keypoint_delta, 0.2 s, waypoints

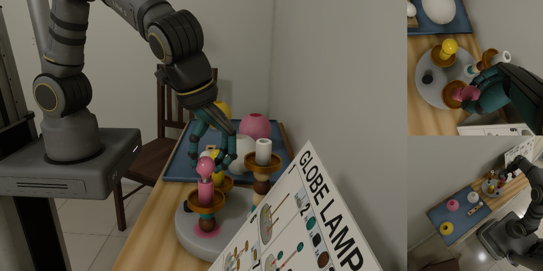R -1 242 466, -28 95 -14, 90 31 30, 26, tips 13 18 104, 18 57 105, 3 57 105. Base. Camera 410, -1 38 93, 100 3 0

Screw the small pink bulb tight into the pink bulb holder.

R504499484506506548483497514t501511498i500493498m500496499 B500500500
